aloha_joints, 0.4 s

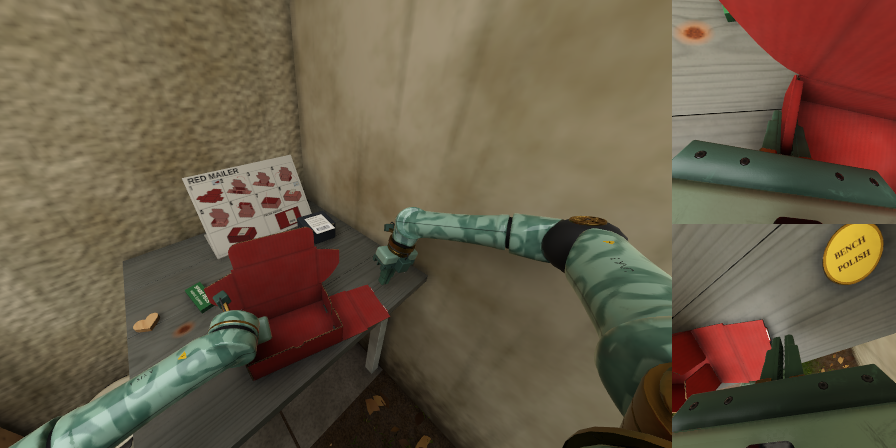R joints 82 62 -92 87 112 -76 46, 519 -372 44, 9 18 -98, -3 -98 -19, 5. L joints 61 16 -79 97 54 -103 107, 526 24 25, 55 -1 -84, -3 -100 -1, 9. Torso joints 302. Base. Head -26 34. Camera 160 -39 557, 75 -36 -56, -43 -90 0
[1.064, 0.283, -1.373, 1.702, 0.945, -1.794, 1.870, 0.08, 1.440, 1.085, -1.601, 1.517, 1.960, -1.325, 0.811, 0.04, 0.302, 0.000, 0.000, 0.000, -0.448, 0.588]

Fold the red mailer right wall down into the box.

[1.072, 0.296, -1.358, 1.734, 0.954, -1.802, 1.869, 0.00, 1.398, 1.059, -1.588, 1.469, 1.977, -1.280, 0.742, 0.07, 0.302, 0.000, 0.000, 0.000, -0.448, 0.588]
